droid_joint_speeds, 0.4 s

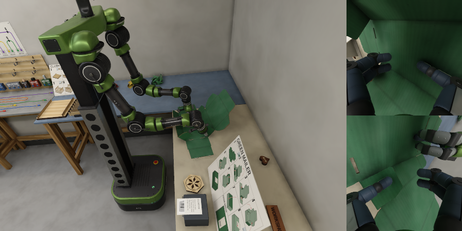R joints -1 12 84 14 -77 -101, 591 -73 67, 10 80 -59, -38 57 72, 47, tips 0 -32 129, 12 32 131, -12 32 131. L joints -20 8 88 -5 -93 -62, 522 -6 24, 16 -59 -79, -6 79 -60, 48, tips 0 33 129, 12 -32 131, -12 -32 131. Torso joints 717. Base. Camera 499 -1074 992, -7 77 -63, 100 2 -10

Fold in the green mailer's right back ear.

[-0.14, 0.07, -0.11, -0.23, 0.05, 0.20, 0.62, 0.000, -0.001, 0.002, 0.000, 0.000, 0.000, 0.000, 0.000, 0.000, 0.00, 0.00, 0.00, 0.00, 0.00, 0.00, 0.50, 0.000, 0.000, 0.000, 0.000, 0.000, 0.000, 0.000, 0.000, 0.000, 0.000, 0.000, 0.000, 0.000]
